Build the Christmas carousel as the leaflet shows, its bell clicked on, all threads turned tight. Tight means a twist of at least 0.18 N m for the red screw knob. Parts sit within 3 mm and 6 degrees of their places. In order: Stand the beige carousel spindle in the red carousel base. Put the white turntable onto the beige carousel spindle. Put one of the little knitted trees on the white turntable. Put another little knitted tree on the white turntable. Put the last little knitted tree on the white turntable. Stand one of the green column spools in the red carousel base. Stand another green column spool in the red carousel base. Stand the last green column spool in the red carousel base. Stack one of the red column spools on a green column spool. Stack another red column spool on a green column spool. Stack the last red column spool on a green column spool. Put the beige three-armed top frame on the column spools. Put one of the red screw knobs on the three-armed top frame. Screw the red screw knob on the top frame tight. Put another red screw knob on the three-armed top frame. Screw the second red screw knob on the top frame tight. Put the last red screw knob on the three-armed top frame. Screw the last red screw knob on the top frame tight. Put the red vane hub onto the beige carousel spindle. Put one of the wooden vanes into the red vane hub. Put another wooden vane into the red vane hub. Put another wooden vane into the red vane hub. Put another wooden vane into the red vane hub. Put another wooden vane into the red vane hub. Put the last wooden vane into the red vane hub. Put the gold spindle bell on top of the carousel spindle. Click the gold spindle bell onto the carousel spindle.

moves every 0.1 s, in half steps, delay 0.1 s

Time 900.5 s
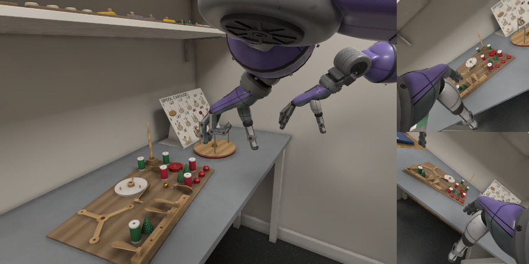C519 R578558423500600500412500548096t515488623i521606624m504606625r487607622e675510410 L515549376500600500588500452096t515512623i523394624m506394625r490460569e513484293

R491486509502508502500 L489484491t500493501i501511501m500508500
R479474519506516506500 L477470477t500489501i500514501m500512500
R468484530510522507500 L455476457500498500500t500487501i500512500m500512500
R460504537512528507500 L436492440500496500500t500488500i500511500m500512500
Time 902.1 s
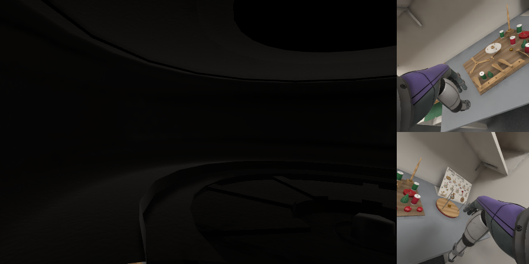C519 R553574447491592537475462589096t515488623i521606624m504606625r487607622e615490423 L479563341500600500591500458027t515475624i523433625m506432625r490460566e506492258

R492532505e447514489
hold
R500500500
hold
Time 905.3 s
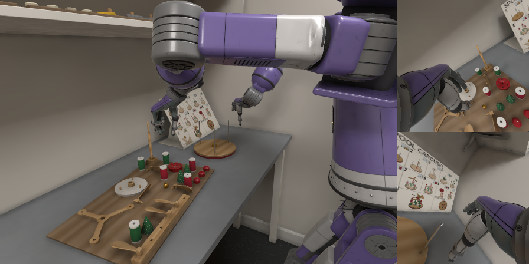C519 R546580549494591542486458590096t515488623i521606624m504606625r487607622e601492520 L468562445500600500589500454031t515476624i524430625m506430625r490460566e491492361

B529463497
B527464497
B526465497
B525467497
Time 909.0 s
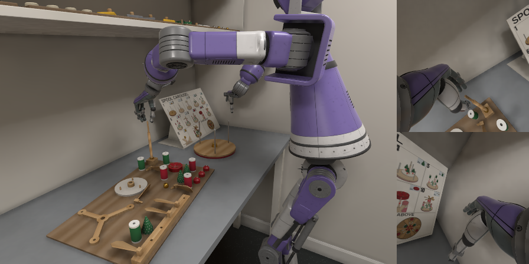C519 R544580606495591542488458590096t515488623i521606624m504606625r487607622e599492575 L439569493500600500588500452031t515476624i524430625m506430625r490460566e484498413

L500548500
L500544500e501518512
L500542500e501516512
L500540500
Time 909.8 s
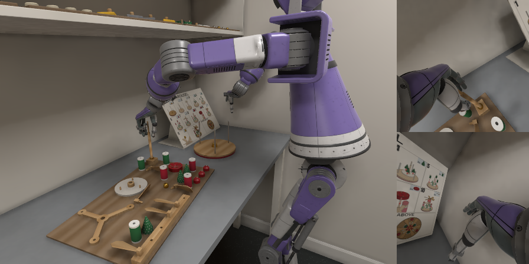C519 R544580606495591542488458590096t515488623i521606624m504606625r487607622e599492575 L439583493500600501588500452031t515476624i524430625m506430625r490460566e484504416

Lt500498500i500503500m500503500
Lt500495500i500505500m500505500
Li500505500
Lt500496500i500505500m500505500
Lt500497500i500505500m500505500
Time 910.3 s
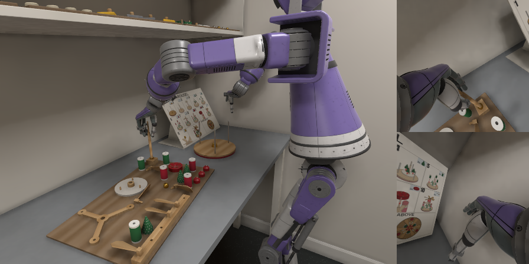C519 R544580606495591542488458590096t515488623i521606624m504606625r487607622e599492575 L439583493500600501588500452020t515471624i524436625m506436625r490460566e484504416

Lt500497500i500505500m500505500
Lt500497500i500505500m500505500
Lt500496500i500505500m500505500
Lt500496500i500506500m500505500
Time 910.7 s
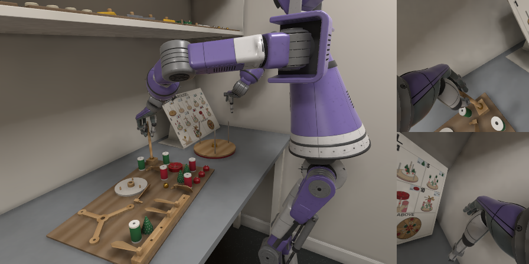C519 R544580606495591542488458590096t515488623i521606624m504606625r487607622e599492575 L439583493500600501588500452010t516467624i524442626m506442625r490460566e484504416

Lt499496500i500506500m500505500
Lt499496500i500506500m500505500
Lt500498499i500502499m500501499
Lt501494498i499503498m500502498r500500499
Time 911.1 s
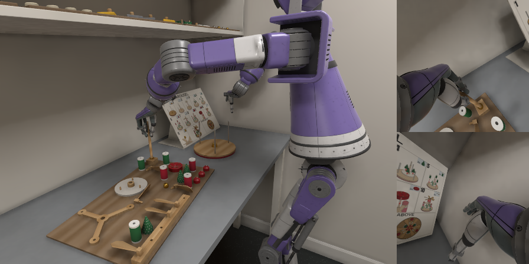C519 R544580606495591542488458590096t515488623i521606624m504606625r487607622e599492575 L439583493500600501588500452005t515466625i524447626m506446626r490460566e484504416

Lt501489496i498504497m500504497r500500497
L500496500
L500478500t501490497m500505498r500500497
L500458502r500500497
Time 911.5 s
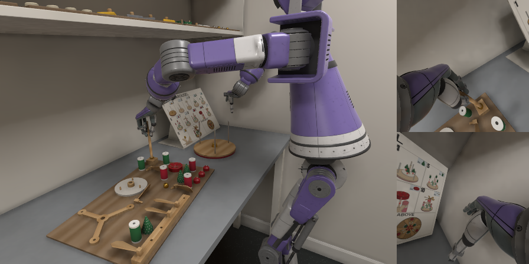C519 R544580606495591542488458590096t515488623i521606624m504606625r487607622e599492575 L439581493500600501588500452004t515464624i524446625m506445625r490460563e484503415

L500450502
L504452502r500500497
L514456507
L529460514r500499497e500472500
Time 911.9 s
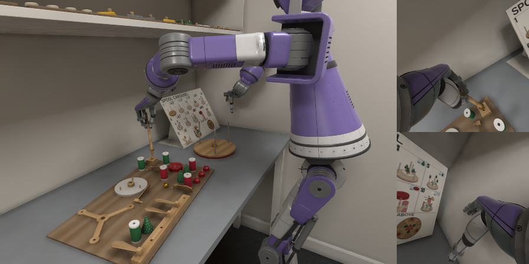C519 R544580606495591542488458590096t515488623i521606624m504606625r487607622e599492575 L440571494500600501588501452003t516464624i524446625m506445625r490460560e484498413

L554468527
L575474539
L587480545498502500500r500499498
L591488546e500488538
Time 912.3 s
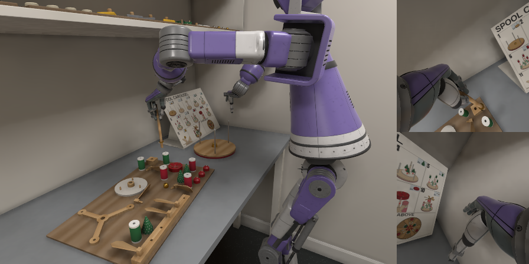C519 R544580606495591542488458590096t515488623i521606624m504606625r487607622e599492575 L455565502500600500588501452003t516464624i524446625m506445625r490458557e484495417

L593494548500502500500e503488546
L591496546e503494550
L591500546500502498500e506498556
L593504546e508502562
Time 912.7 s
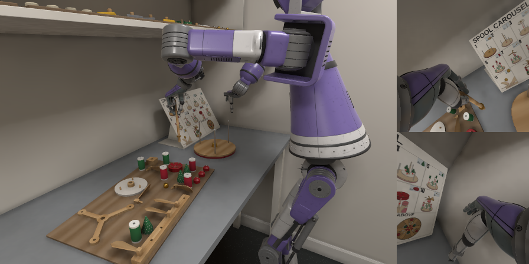C519 R544580606495591542488458590096t515488623i521606624m504606625r487607622e599492575 L476564512500600500587500451003t516464624i524446625m506446625r490458556e485493428

L591502548500502500500e514502565
L591510546498502500500e517506571
L591514546e521510573
L591518544500502498500e525516575
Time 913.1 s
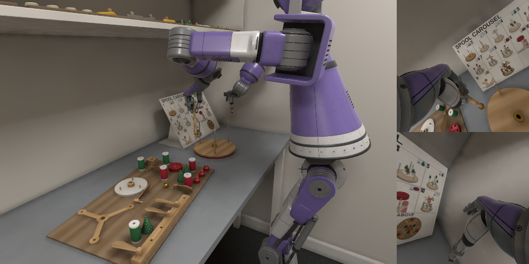C519 R544580606495591542488458590096t515488623i521606624m504606625r487607622e599492575 L496566523500600500587500450003t516464624i524446625m506446625r490458556e488495444

L587518545e531516572
L583528541500502500500
L560532530
L539536520500502500500
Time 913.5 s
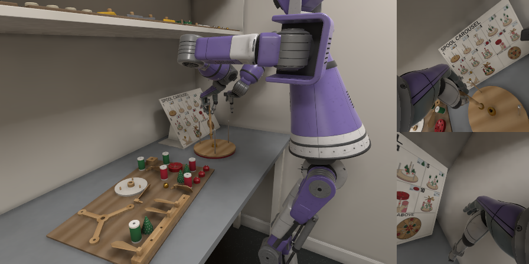C519 R544580606495591542488458590096t515488623i521606624m504606625r487607622e599492575 L513571531500600500586500449003t516464624i524446625m506446625r490458556e495499458

L519522509
hold
L500500500
hold
hold
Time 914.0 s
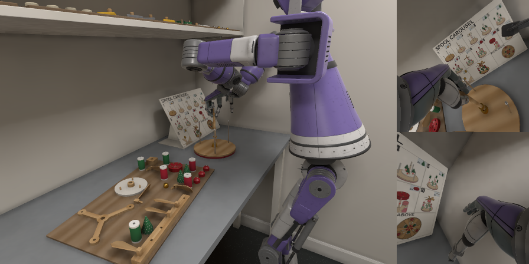C519 R544580606495591542488458590096t515488623i521606624m504606625r487607622e599492575 L515574533500600500586500448003t516464624i524446625m506446625r490458556e496502460

L496504496
L492506495
L494504494
hold
hold
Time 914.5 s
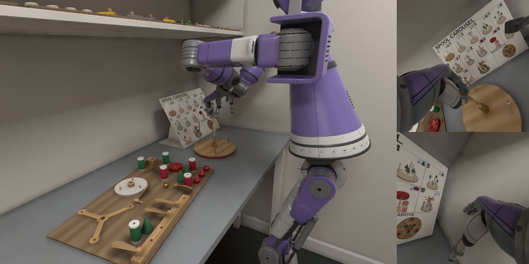C519 R544580606495591542488458590096t515488623i521606624m504606625r487607622e599492575 L514575532500600500586500448003t516464624i524446625m506446625r490458556e496502459

hold
L498502500
L498506500
L498510500
L500512502
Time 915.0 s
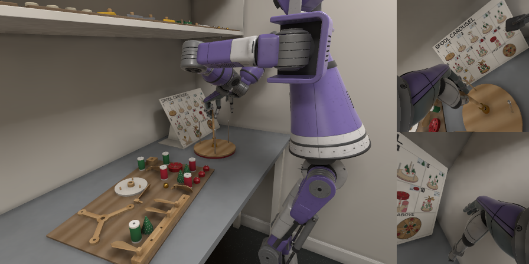C519 R544580606495591542488458590096t515488623i521606624m504606625r487607622e599492575 L514576532500600500586500448003t516464624i524446625m506446625r490458556e496503459

L502510502
L502510500500500502500
L502510500
L504510502498500502500
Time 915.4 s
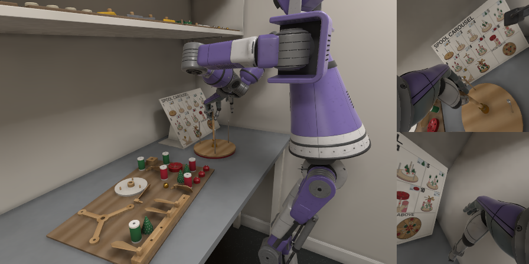C519 R544580606495591542488458590096t515488623i521606624m504606625r487607622e599492575 L514579532499600500586501448003t516464624i524446625m506446625r490458556e496504460

L502510502
L502510500
L502512500500500502500e504500506
L502512500
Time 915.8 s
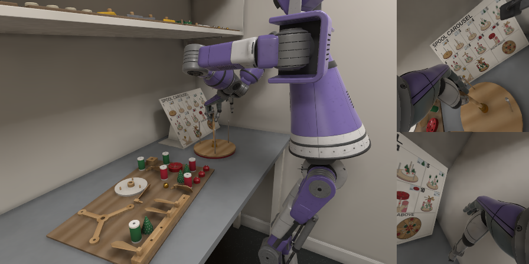C519 R544580606495591542488458590096t515488623i521606624m504606625r487607622e599492575 L515581532498600499586501448003t516464624i524446625m506446625r490458556e497505461

L502510502
L504510502500500502500
L502508500i500504499m499506497r500499500
hold
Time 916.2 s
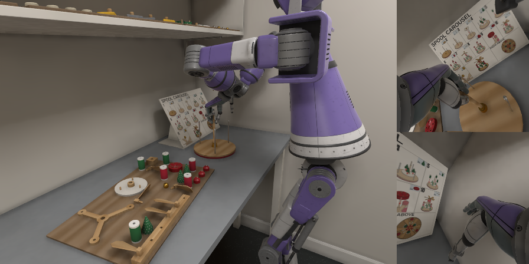C519 R544580606495591542488458590096t515488623i521606624m504606625r487607622e599492575 L515583532497600499586503448003t516464624i524446625m506446625r490458556e498506462

L500500500
hold
hold
hold
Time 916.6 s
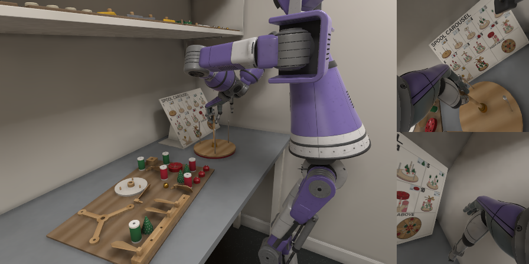C519 R544580606495591542488458590096t515488623i521606624m504606625r487607622e599492575 L515583532497600499586503448002t516463624i525446626m505446625r490457556e498506462

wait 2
L498500498t500496499i499502499m500503499
Lt500499500i500501500m500501500
Lt500501500i500499500m500499500
Lt500502500i500498500m500498500
Lt500502500i500497500m500498500
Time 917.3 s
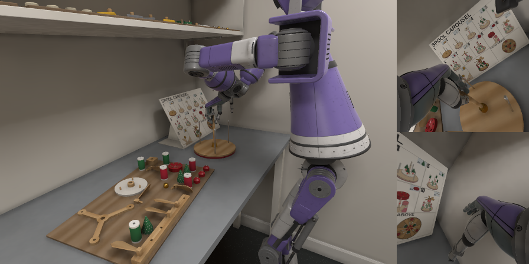C519 R544580606495591542488458590096t515488623i521606624m504606625r487607622e599492575 L515583532497600499586503448005t516465624i525445626m505445625r490457556e498506462

Lt500503500i500497500m500497500
Lt500508500i500489500m500490500r500501503
Lt500509500i499488500m500489500r500501505
Lt499506500i499491500r500501505
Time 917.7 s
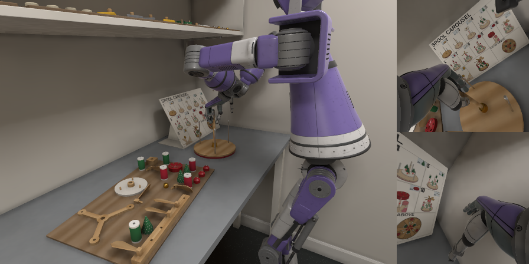C519 R544580606495591542488458590096t515488623i521606624m504606625r487607622e599492575 L515583532497600499586503448022t516472624i525435626m505436625r490458559e498506462

Lm501496500r500501505
Lr500501505
Lt500501500r500501504
L502490500
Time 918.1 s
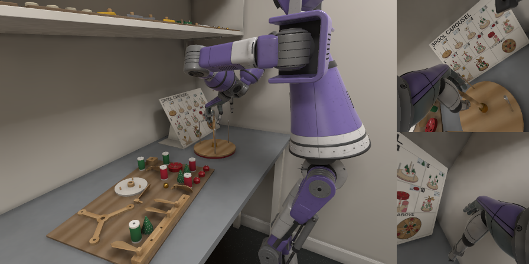C519 R544580606495591542488458590096t515488623i521606624m504606625r487607622e599492575 L515583532497600499586503448028t515474624i524432626m506432625r490459565e498506462

L502472500
L494466494
L481480481
L477496477
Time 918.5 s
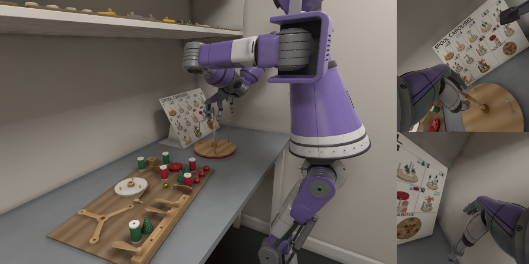C519 R544580606495591542488458590096t515488623i521606624m504606625r487607622e599492575 L513577530496600499586503448028t515475624i524432626m506432625r490459566e496503459

L487502487
L498500496
hold
hold
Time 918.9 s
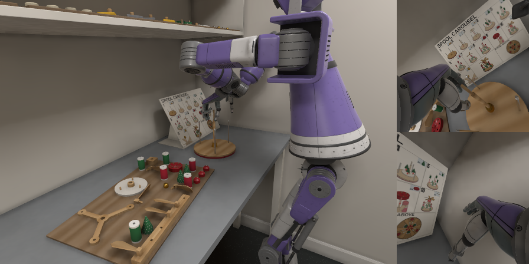C519 R544580606495591542488458590096t515488623i521606624m504606625r487607622e599492575 L512577529497600499586503448028t515475624i524432626m506432625r490459566e495503457

Lt500501501i500499500
Lt500508502i499490502m499508495
Lt500520502i497477502m499521479
Lt500528500i495470499m499522463
Lt500528497i493476496m498514462
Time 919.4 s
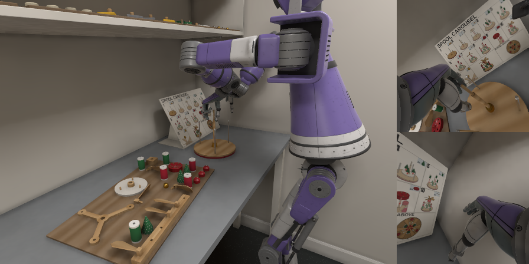C519 R544580606495591542488458590096t515488623i521606624m504606625r487607622e599492575 L512577528497600499586503448042t515488626i523415628m507448611r490459566e495503457

Lt500519497i493483496m500505472
Lm501502489
Li498497499m501501494
Lm501500497
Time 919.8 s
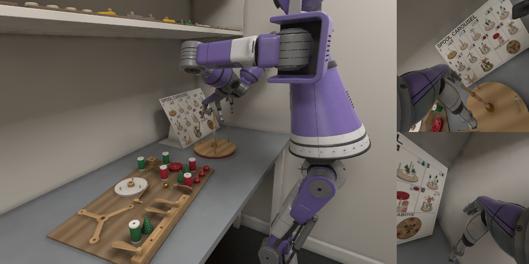C519 R544580606495591542488458590096t515488623i521606624m504606625r487607622e599492575 L512577528497600499586503448071t515512623i516394624m505457577r490459566e495503457

hold
hold
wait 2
L498500498t500498501i500504501
L485490485500498498500t500489502i500511502
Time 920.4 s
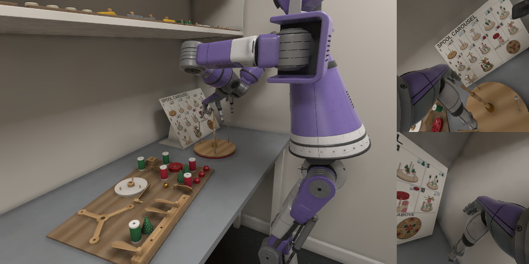C519 R544580606495591542488458590096t515488623i521606624m504606625r487607622e599492575 L511577528497600499586503448071t515512623i515395624m506457574r490459566e495503457

L470480470502494498500t500483501i500516501e480480463
L451484451506492498500i500514501e470480442
L436496436506490500500t500490500i500512500e467490422
L429508426508488497500t500490500i500512500e468500412
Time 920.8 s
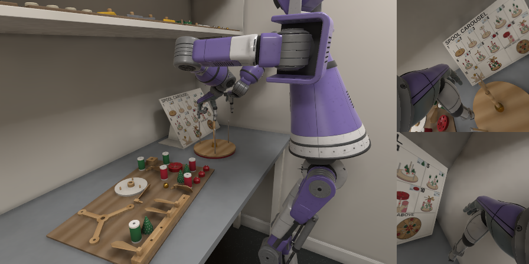C519 R544580606495591542488458590096t515488623i521606624m504606625r487607622e599492575 L502575518498600502588503453045t515495624i515413626m506457574r490459566e489500444

L427510427510486497500t500486500i500511500e474502405
L425518423510484497500t500488500i500506500e480510403
L427516425510482497500t500497500i500505500e488508405
L427522425510482497500t500498500e494512406
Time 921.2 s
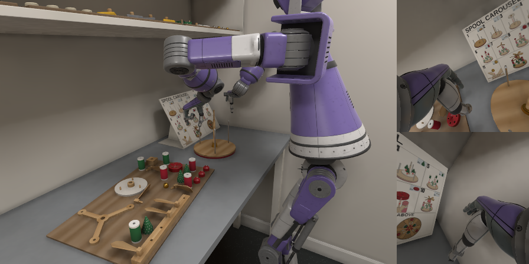C519 R544580606495591542488458590096t515488623i521606624m504606625r487607622e599492575 L486578502499600510593504465027t515482625i515424626m506457574r490459566e484501423

L429522426512482497500t500502500i500501500e500512410
L431524426512480497500t500496499i500505499m500500499e506512413
L429522426512480497500t500498500i500501500m500499500e511512417
L429524426512482497500t500497500i500503500m500499500e515512423
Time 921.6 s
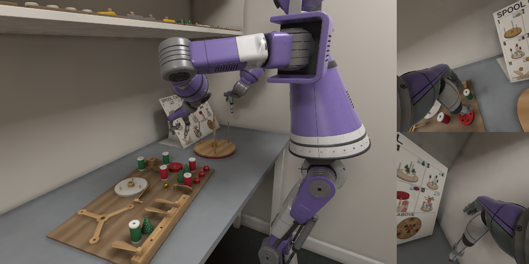C519 R544580606495591542488458590096t515488623i521606624m504606625r487607622e599492575 L470583486499598519598505479024t515480624i515428625m506457574r490459566e486504404

L429530426512480497500t501493499i501507499m500500498r500500498e518514431
L427528427512480497500t500499500i500499500m500500501r500500501e518512439
L429530426512480497500t500501500i500497500m500500501r500500501e519512445
L431530428512482497500e519514453
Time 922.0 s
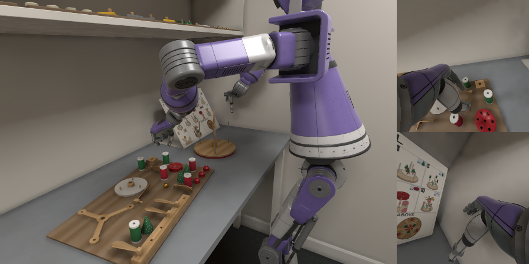C519 R544580606495591542488458590096t515488623i521606624m504606625r487607622e599492575 L454589469499596527600503494021t515478624i515428625m506456574r490460566e490507390

L429530428512482497500e518510461
L431536428510484497500e514512473
L431540428510484497500e511514481
L434540432508486499500e507516490
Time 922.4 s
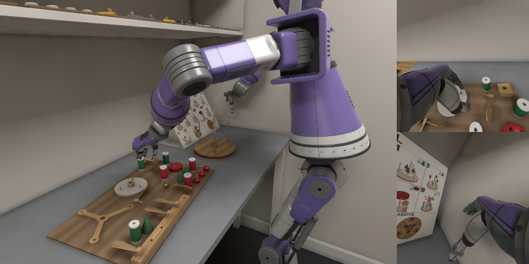C519 R544580606495591542488458590096t515488623i521606624m504606625r487607622e599492575 L439597454497594535600501506023t515479624i515427625m506456574r490459566e493509383

L442544436506488500500e504520498
L455542453506492500500
L470540470504494500500
L485526485
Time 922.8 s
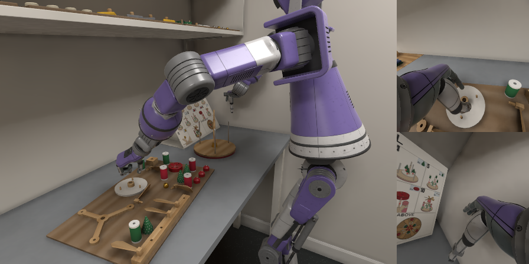C519 R544580606495591542488458590096t515488623i521606624m504606625r487607622e599492575 L429606443496592538599499513023t515479624i515427625m506456574r490459566e493514384

hold
hold
hold
L500516500
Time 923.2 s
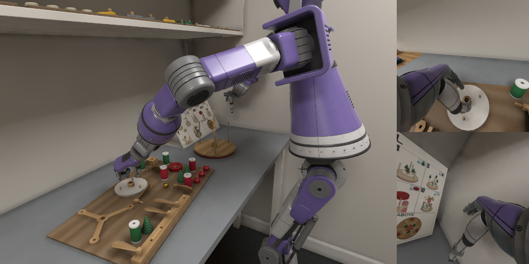C519 R544580606495591542488458590096t515488623i521606624m504606625r487607622e599492575 L428607443495592538599500513023t515479624i515427625m506456574r490459566e493515385

L498532502
L498540502
L498534500
L502522500
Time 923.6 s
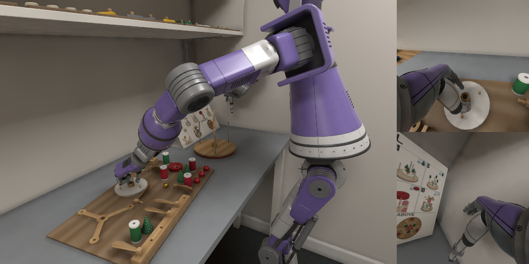C519 R544580606495591542488458590096t515488623i521606624m504606625r487607622e599492575 L428615443495592538599500513023t515479624i515427625m506456574r490459566e493520388

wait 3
Lt500498500i500502500
Lt500496500i500504500
hold
Lt499496500i499504500
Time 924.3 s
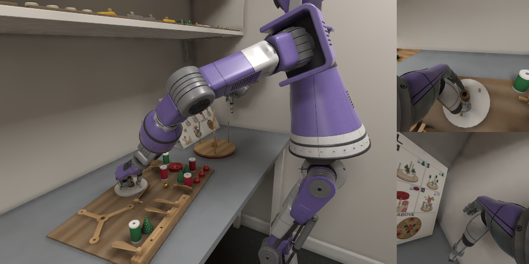C519 R544580606495591542488458590096t515488623i521606624m504606625r487607622e599492575 L429615443495592538599500513020t516478624i516429625m506456574r490459566e493521388

Lt499496500i499504500
Lt499496500i500504500
Lt499496500i500505500
Lt499496500i500505500
